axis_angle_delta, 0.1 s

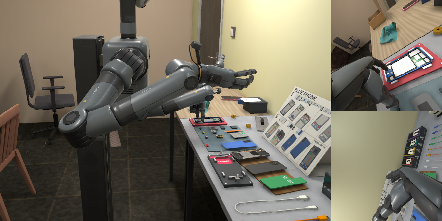R 433 -251 432, 61 77 17, 76 -51 -42, 96, tips 17 -13 122, 29 106 123, 6 107 125, -18 107 121. L 397 313 51, 3 -12 -99, 26 -96 12, 55, tips 17 2 124, 28 -95 125, 6 -43 75, -13 -40 66. Base. Camera 160 -1278 610, 3 95 -31, 100 -3 1

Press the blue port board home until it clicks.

right position: 0.0 0.0 0.0
left position: 0.1 -0.9 0.0; rotation: -0.98 -0.19 0.00 1.6; thumb: 0.0 0.0 0.0; index: 0.0 0.0 0.0; middle: 0.0 0.0 0.0; ring: 0.0 0.0 0.0
base: 0.0 0.0 0.0
